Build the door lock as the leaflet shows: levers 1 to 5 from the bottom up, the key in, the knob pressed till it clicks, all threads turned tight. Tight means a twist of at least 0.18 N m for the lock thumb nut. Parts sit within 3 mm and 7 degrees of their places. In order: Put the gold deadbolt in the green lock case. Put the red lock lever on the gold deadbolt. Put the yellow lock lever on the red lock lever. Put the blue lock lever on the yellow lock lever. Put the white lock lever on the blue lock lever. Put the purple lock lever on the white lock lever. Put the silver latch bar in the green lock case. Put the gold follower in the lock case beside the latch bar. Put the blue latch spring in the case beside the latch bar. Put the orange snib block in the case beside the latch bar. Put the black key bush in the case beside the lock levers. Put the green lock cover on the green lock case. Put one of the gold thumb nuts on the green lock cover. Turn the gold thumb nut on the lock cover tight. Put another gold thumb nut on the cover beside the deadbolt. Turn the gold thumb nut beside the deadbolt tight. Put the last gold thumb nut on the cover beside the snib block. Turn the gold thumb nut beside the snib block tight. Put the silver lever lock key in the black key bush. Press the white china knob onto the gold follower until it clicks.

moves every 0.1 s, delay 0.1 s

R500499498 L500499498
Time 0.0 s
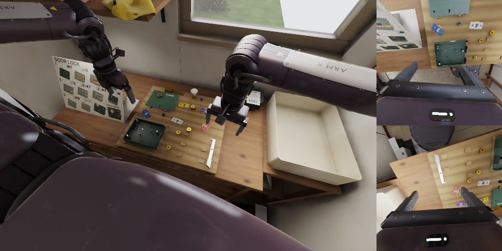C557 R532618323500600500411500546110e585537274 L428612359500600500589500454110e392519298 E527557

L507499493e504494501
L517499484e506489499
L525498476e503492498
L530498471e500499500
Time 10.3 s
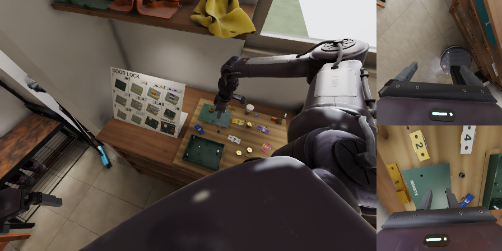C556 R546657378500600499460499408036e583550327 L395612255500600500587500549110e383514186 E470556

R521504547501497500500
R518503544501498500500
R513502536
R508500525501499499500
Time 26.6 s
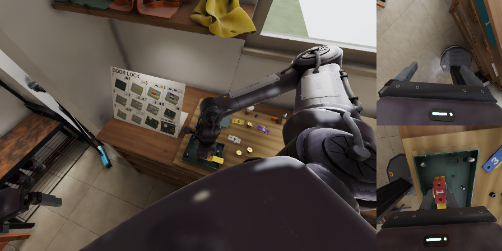C556 R517661317500600500536500593033e581555328 L395612255500600500587500549110e384514186 E470556

hold
hold
R500501500
R500503500
R500505499
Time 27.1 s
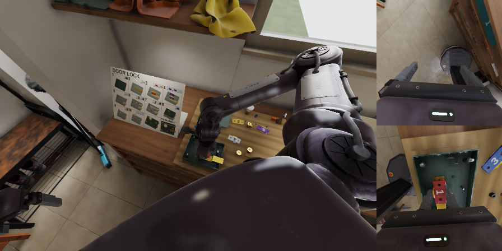C556 R517662317500600500536500593033e580555328 L395612255500600500587500549110e384514187 E470556

R500506499
R501504499
R501501499
hold
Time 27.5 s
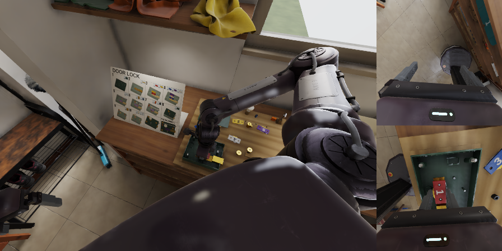C556 R517664317500600500536500593033e580556328 L395612255500600500587500549110e384514186 E470556

hold
R500507499
R500514499
R501512499
R501506499500500500510
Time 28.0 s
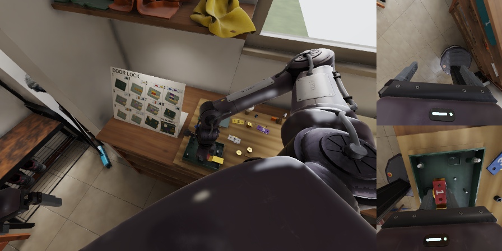C556 R517667317500600500536500593033e578558329 L395612255500600500587500549110e384514187 E470556

R501502499500500500508
R501500499
hold
hold
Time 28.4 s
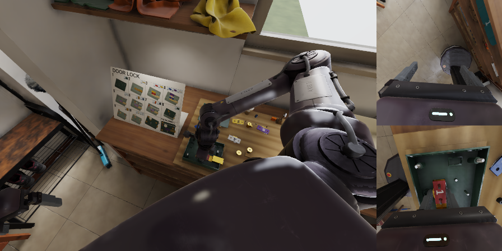C556 R517669317500600500536500593043e578558329 L395612255500600500587500549110e384514187 E470556

hold
R500498499
R500491499
R502484501500499500503
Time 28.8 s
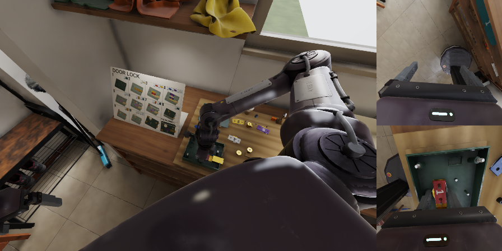C556 R517668317500600500536500593041e579558329 L395612255500600500587500549110e384514186 E470556

R511480509
R521480519501499500500
R530487528500498500500
R536496533500498500500
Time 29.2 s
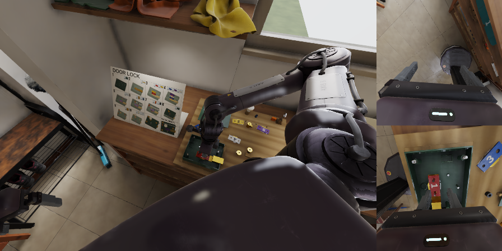C556 R523660323500600500534500594044e590554322 L395612255500600500587500549110e384514187 E470556

R538500535500497500500
R538500536500497500500
R537499535500497500500
R537499535500497500500
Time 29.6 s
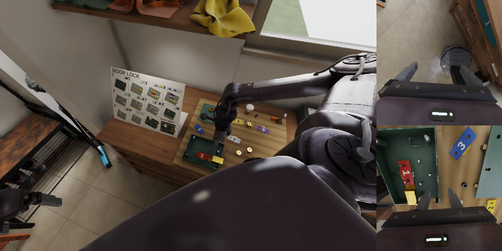C556 R540660339500600500530501595044e600553313 L395612255500600500587500549110e383514187 E470556

R537499535501497499500
R537500535501497499500
R537500534500497500500
R537499535500497500500
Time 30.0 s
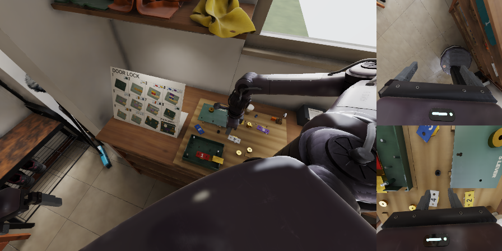C556 R556660354500600500525500597044e602553310 L395612255500600500587500549110e383514187 E470556

R536500534e496498506
R534502531501498500500e493498509
R524506523e492500510
R514509512e492501510
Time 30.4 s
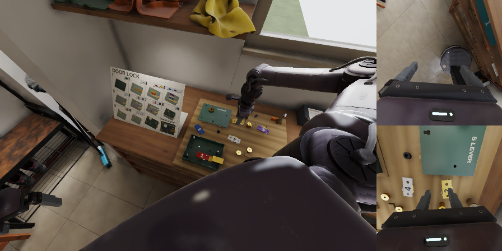C556 R572661369499600500522500598044e600553312 L395612255500600500587500549110e383514187 E470556

R505506504500499499500
R501501500
hold
hold
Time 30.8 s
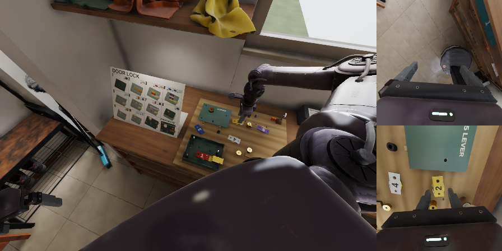C556 R574663371500600499521500598044e599553314 L395612255500600500587500549110e383514186 E470556

hold
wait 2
R499499498
hold
hold
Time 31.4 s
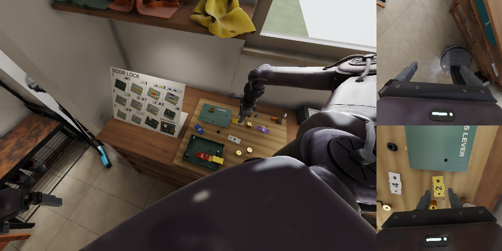C556 R574663371500600500521500598044e599553314 L395612255500600500587500549110e383514186 E470556

hold
R499509499
R498519499
R498517499
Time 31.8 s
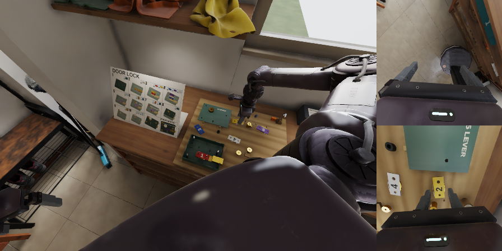C556 R574668371500600499521500598044e597554316 L395612255500600500587500549110e383514187 E470556

R500510499501501500476
hold
hold
R500499499
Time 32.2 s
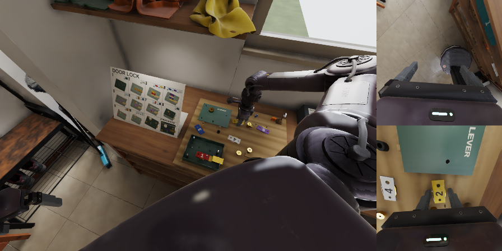C556 R574670371500600500522500598044e596554316 L395612255500600500587500549110e383514186 E470556

hold
hold
hold
hold
R499497499500501500500
